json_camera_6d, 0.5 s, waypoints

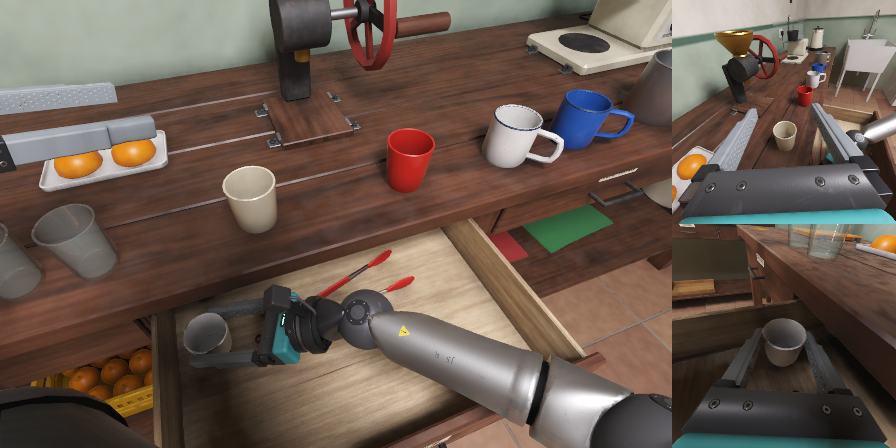R -177 155 497, -93 19 31, 7 -75 66, 58. L -197 -104 324, 71 -33 62, 69 51 -51, 80. Camera 544, 0 -66 -75
{"right": {"position": [-0.177, 0.155, 0.497], "rotation": [-0.357, -0.638, -0.682, 0.072, -0.747, 0.661], "gripper": 0.058}, "left": {"position": [-0.197, -0.104, 0.324], "rotation": [0.149, -0.793, -0.591, 0.690, 0.511, -0.512], "gripper": 0.080}}

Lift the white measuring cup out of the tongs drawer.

{"right": {"position": [-0.080, 0.092, 0.429], "rotation": [-0.300, -0.720, -0.626, 0.281, -0.693, 0.664], "gripper": 0.055}, "left": {"position": [-0.197, -0.104, 0.325], "rotation": [0.149, -0.793, -0.591, 0.691, 0.511, -0.512], "gripper": 0.080}}
